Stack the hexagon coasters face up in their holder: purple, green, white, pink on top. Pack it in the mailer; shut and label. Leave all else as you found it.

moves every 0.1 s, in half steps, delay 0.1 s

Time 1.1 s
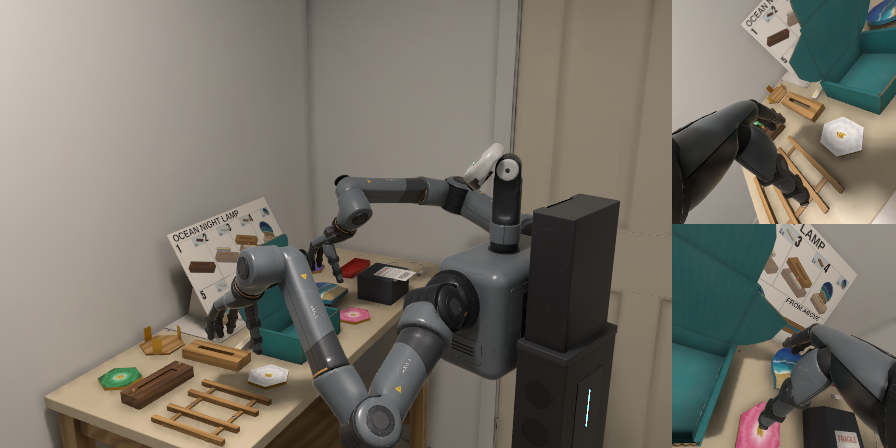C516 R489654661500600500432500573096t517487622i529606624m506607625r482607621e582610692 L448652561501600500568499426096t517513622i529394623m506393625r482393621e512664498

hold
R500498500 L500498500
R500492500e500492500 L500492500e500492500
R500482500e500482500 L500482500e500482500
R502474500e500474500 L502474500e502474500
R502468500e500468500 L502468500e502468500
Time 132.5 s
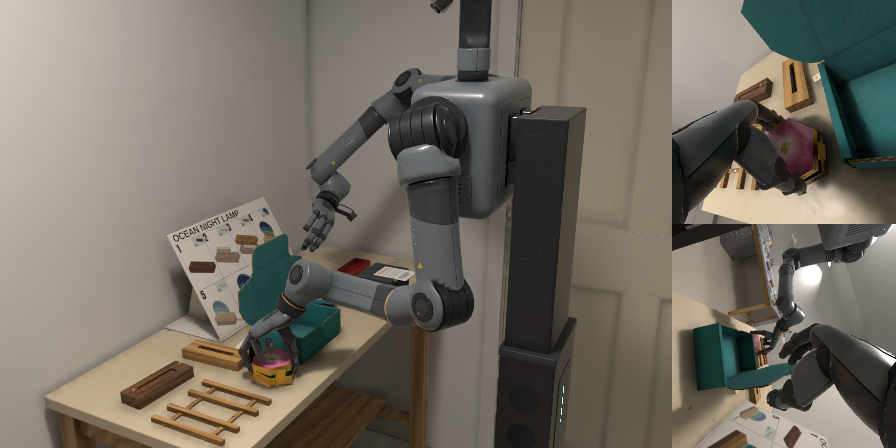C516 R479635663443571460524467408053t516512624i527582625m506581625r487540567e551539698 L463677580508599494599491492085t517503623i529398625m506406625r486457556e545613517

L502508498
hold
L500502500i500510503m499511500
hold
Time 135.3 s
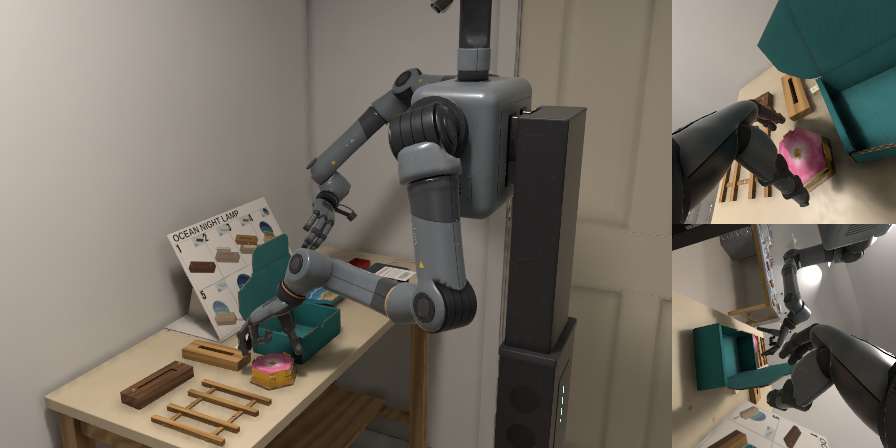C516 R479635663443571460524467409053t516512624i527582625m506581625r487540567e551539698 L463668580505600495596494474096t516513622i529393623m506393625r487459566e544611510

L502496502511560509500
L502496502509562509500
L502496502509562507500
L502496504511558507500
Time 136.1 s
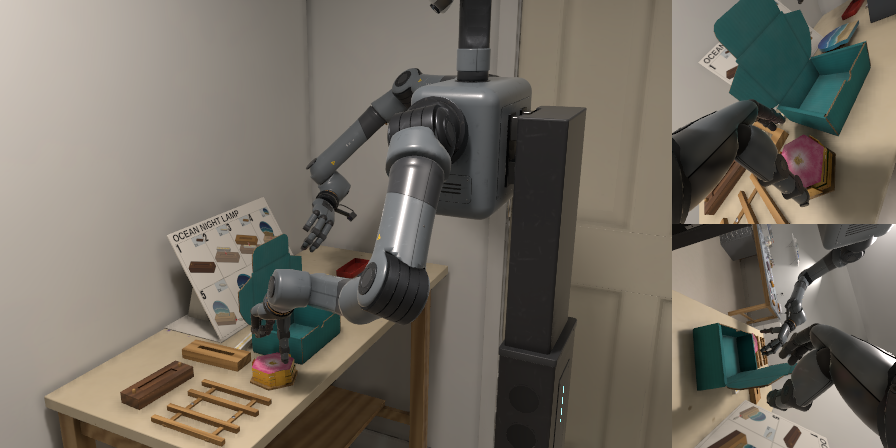C516 R479634663443571460524467408053t516512624i527582625m506581625r487540567e551539698 L464666581495599510546511412096t516513622i529393623m506393625r487460567e519592483

L500500500502504500500
hold
hold
L500500500
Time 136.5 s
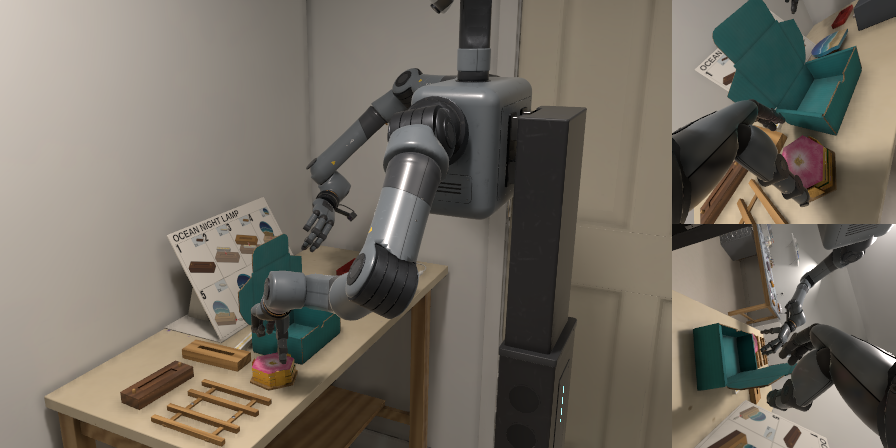C516 R479634663443571460524467408053t516512624i527582625m506581625r487540567e551539698 L464666581495599511542512410096t516513622i529393623m506393625r487460567e516589482

hold
hold
L501514496500502500500
L503528492500506500500
L501534492500506500500
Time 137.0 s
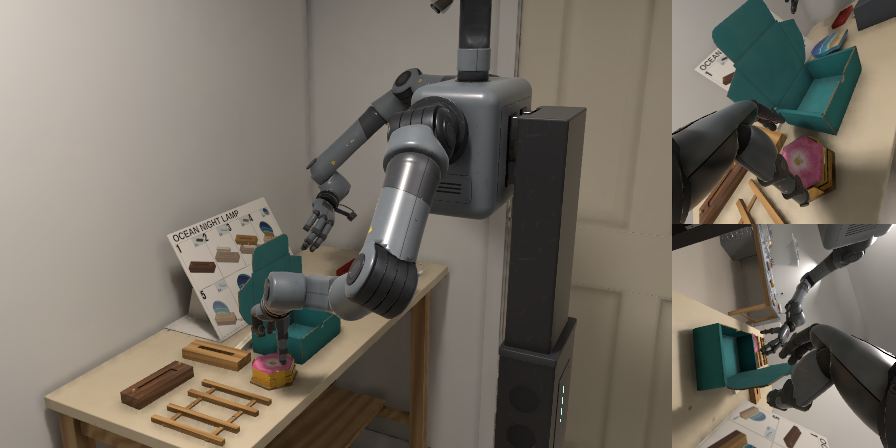C516 R479634663443571460524467408053t516512624i527582625m506581625r487540567e551539698 L464667581495599511542512410096t516513622i529393623m506393625r487460567e516589482

L501536492500504500500
L501534496
L502530500500502500500
L500526502
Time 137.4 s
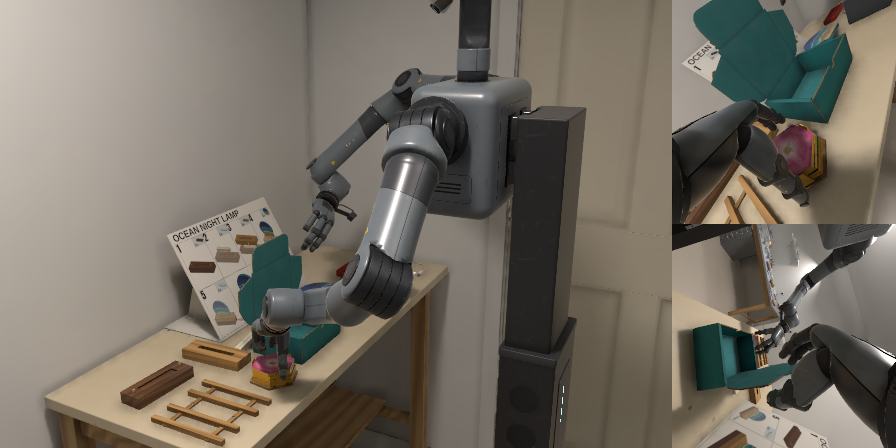C516 R479635663443571460524467408053t516512624i527582625m506581625r487540567e551539698 L464675579495599511539512409096t516513622i529393623m506393625r487460567e515590483

L500524500
L500514500
hold
hold
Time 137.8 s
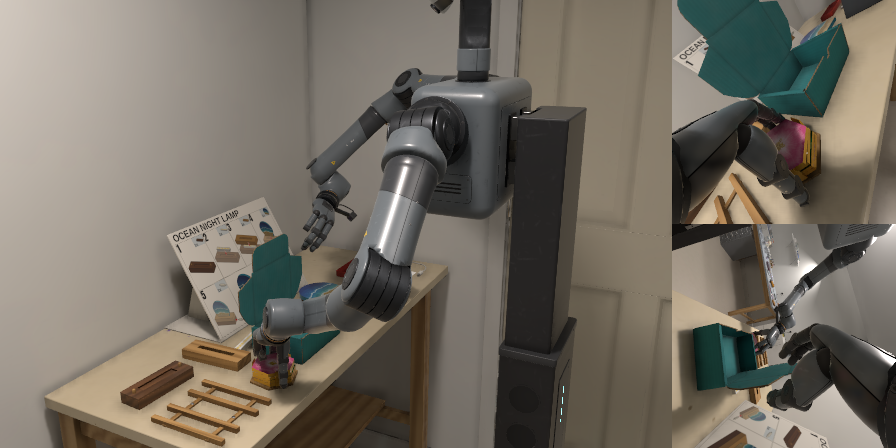C516 R479635663443571460524467408053t516512624i527582625m506581625r487540567e551539698 L464680579495599512538512408096t516513622i529393623m506393625r487460567e515592485

Lt501497501i500503501m500502500
Lt500492502i499508502m500508500
Lt500489502i499511502m500511500
Lt500489501i500497499m500511500
Lt500499500i500496499m500501500
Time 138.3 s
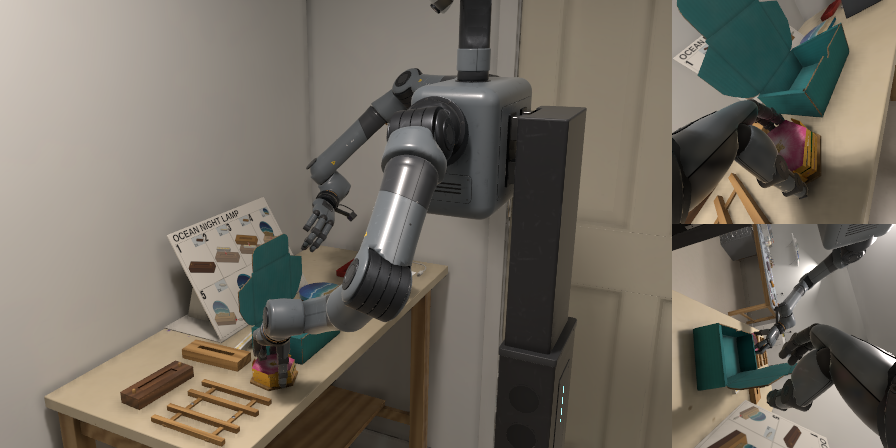C516 R479635663443571460524467408053t516512624i527582625m506581625r487540567e551539698 L464680579495599511538512408089t517506623i528400625m506401625r487460567e515592485

Lt500493502i500506501m500502500r500500499
Lt500481503i499513503m500509500r500500497
Lt501468502i499517503m500515500
Lt501466501i499517503m500517500r500500497
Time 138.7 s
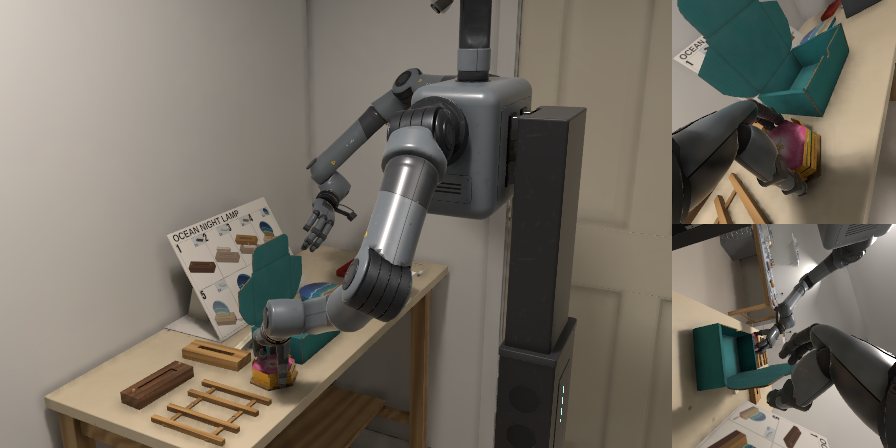C516 R479634663443571460524467408053t516512624i527582625m506581625r487540567e551539698 L464680579495599512538512408086t516503624i528400625m506401625r487460565e515592485

Lt502468500r500500497
Lm500518499r500500497
Lr500500497
Lr500500497
hold
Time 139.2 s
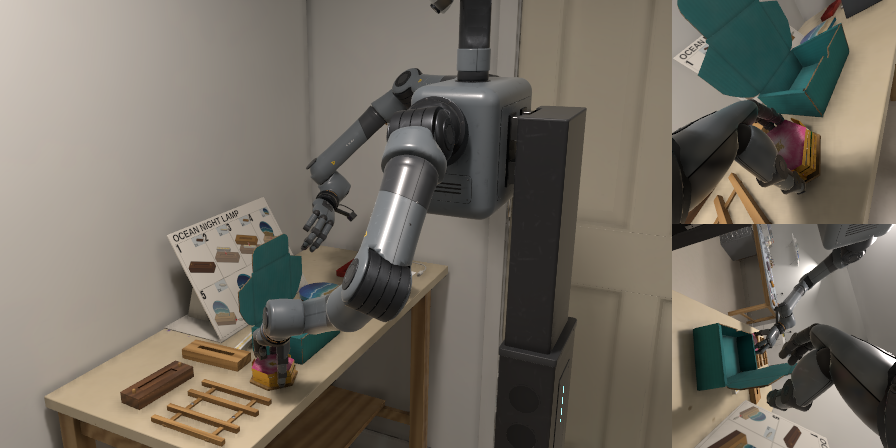C516 R479635663443571460524467408053t516512624i527582625m506581625r487540567e551539698 L464680579495599512538512408085t516502624i528400625m506401625r487460560e515592485

Lr500499498
hold
Lr500499499
Lr500499499
Lt503469500r500499499
Lr500499499
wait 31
Lm499518500
hold
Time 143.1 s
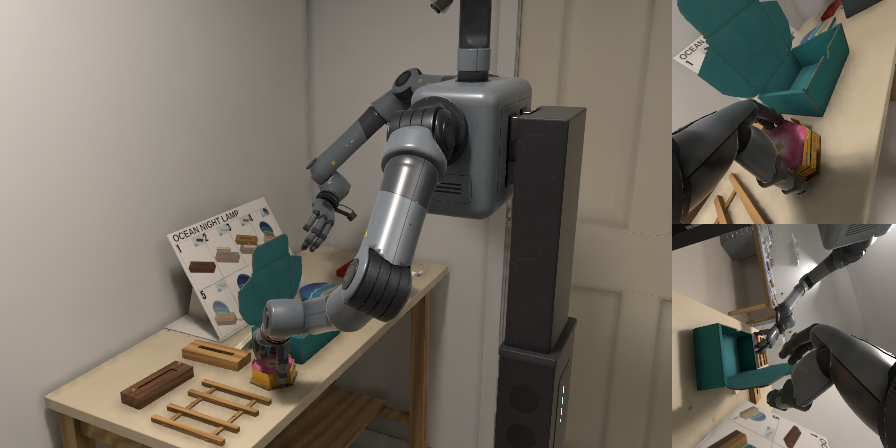C516 R479635663443571460524467408053t516512624i527582625m506581625r487540567e551539698 L464680579495599512538513408085t517502624i528400625m506402625r486457556e515592485

Lt503469501
Li499517502
Li499517502
L500496500i499516502
L500490500i499516502
L500484500m499517499
L500482500i499515502m499517499
L500484500i499515502m499517499
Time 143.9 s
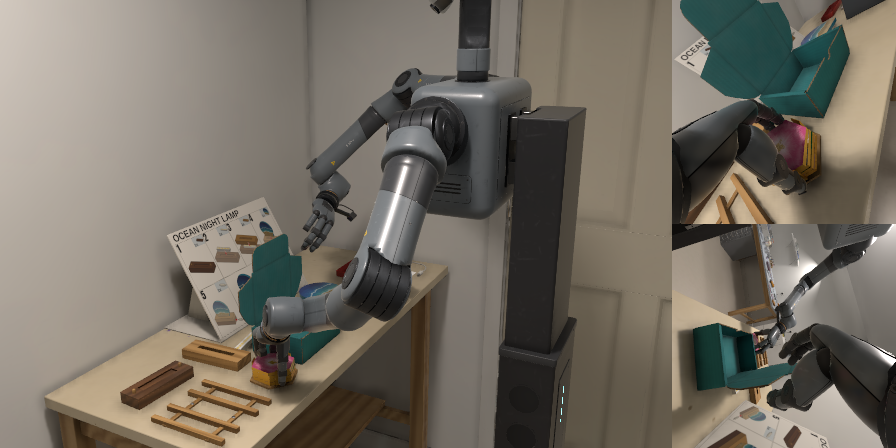C516 R479635663443571460524467408053t516512624i527582625m506581625r487540567e551539698 L464678579495599511538512408085t517503624i528401625m506402625r486457556e515591485

Li499515502m499517499
Li499515502
Lt502468500i499515502
Li499515502
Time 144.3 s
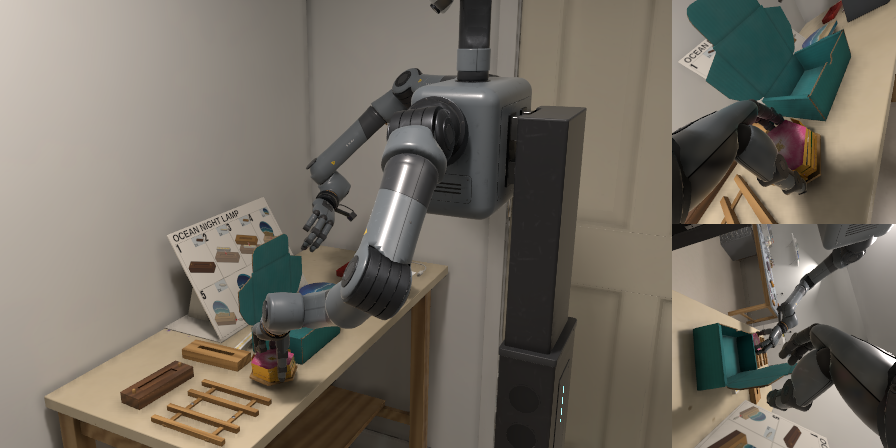C516 R479635663443571460524467408053t516512624i527582625m506581625r487540567e551539698 L464677579495599511538512408084t517503624i528401625m506402625r486457556e514591484

Li499515502
hold
Li499516502
Lt501469500i499516502
Li499515502
Li499515502
Li499515503
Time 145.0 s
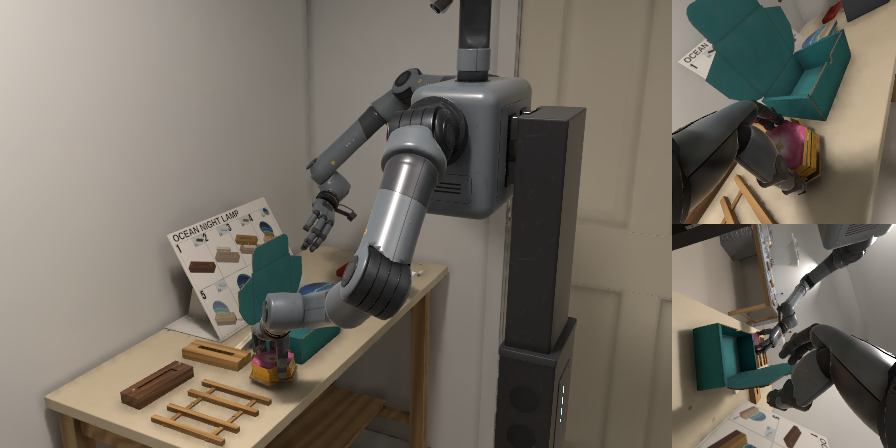C516 R479635663443571460524467408053t516512624i527582625m506581625r487540567e551539698 L464677579495599511538512408084t516503624i528401625m506402625r486457556e514591484

Li499515503
Li499516503
Li499516502m499517499
Li499516502m499517499
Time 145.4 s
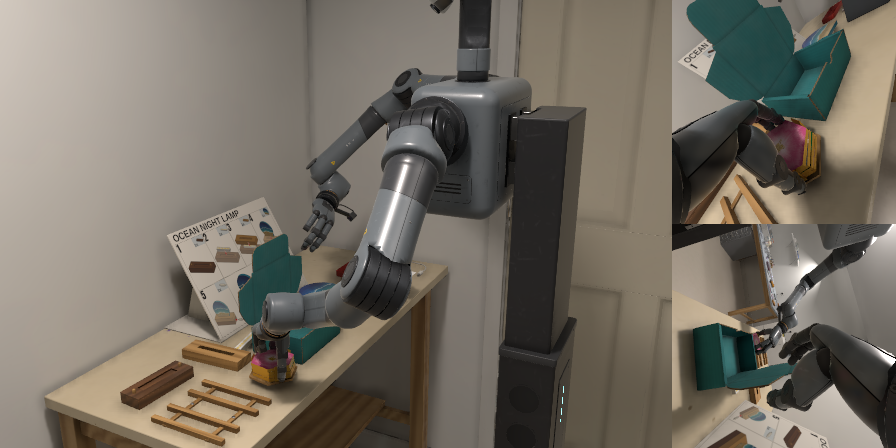C516 R479635663443571460524467408053t516512624i527582625m506581625r487540567e551539698 L464677579495599511538512408085t516503624i528400625m506402625r486457556e514591484

Li499515502m499517499
Li499515502m499517499
Li499515502m499517499
Li499515502m499517499
Li499515502m499517499
Li499515502m499517499
Li499515502m499517499
Lt503469501i499515503m499517500
Li499515503m499517500
Li499515502m499517499
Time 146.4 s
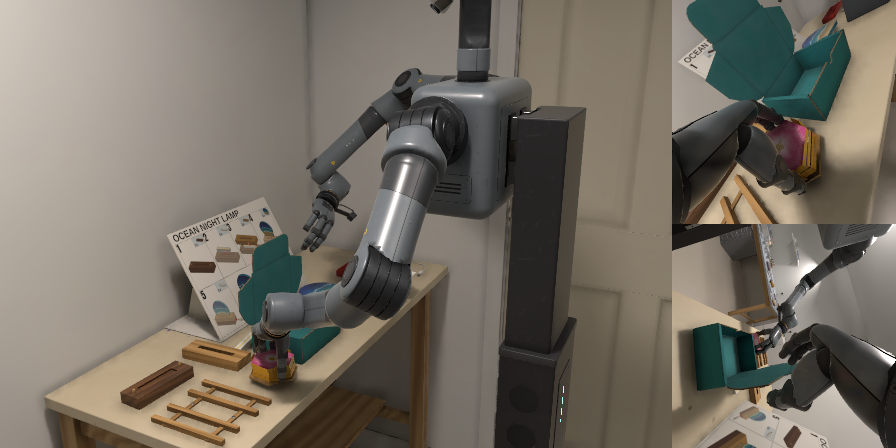C516 R479635663443571460524467408053t516512624i527582625m506581625r487540567e551539698 L464677579495599511538512408085t516503624i528400625m506402625r486457556e514591484

Li499516502m499517499
Li499516502m499517499
Li500515502m499517499
L502490500i500515502m499517499
L502472500i500515502m499517499
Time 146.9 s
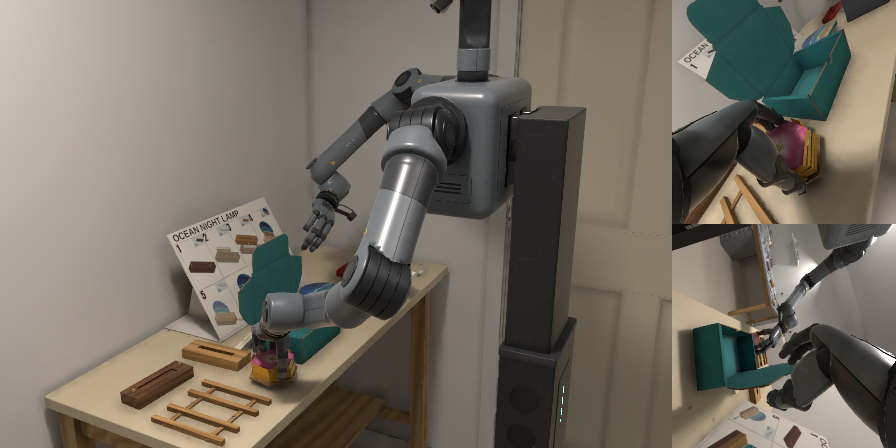C516 R479635663443571460524467408053t516512624i527582625m506581625r487540567e551539698 L464677579495599511538512408085t517503624i528401625m506402625r486457556e514591484

L500454498i500515502m499517499
L502440500i500515502m499517499
L503438496500506500500i500515502m499516499
L507448489500518500500t502468500i500515502m499516499
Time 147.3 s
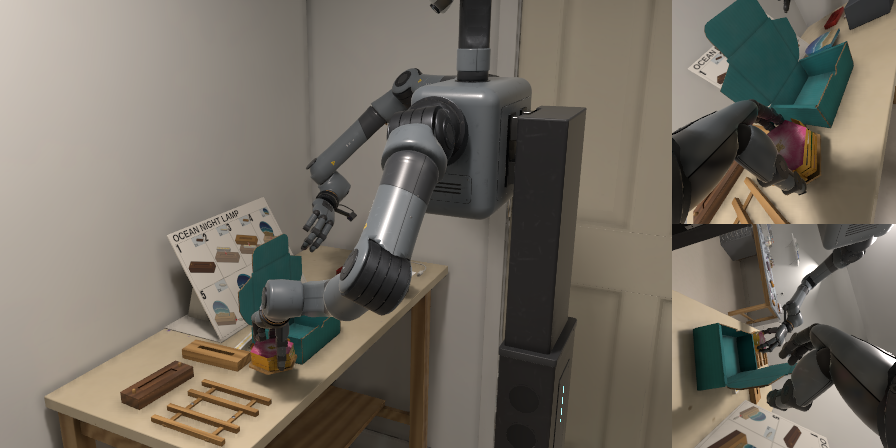C516 R479635663443571460524467409053t516512624i527582625m506581625r487540567e551539698 L464668579495599511538512408085t517503624i528401625m506402625r486457556e514586481

L510454487500530500500i500515502m499517499
L517456490500536500500i500515502m499517499
L524454499500538500500i500515502m499517499
L532454514500538498500i500515502m499517499
